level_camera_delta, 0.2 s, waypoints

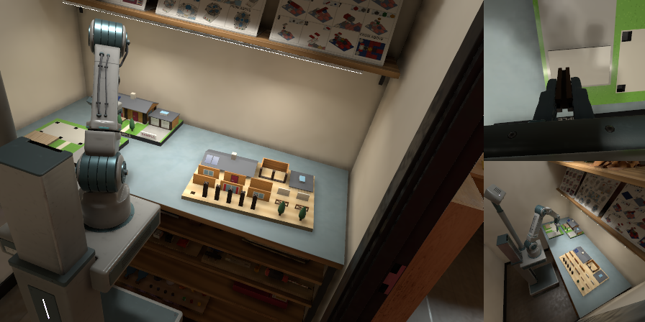R -463 733 1235, -5 100 -2, -96 -4 27, 16. Base. Camera 854, 8 55 83, 99 -15 0

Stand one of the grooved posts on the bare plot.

R455500527500500501484 B500500500
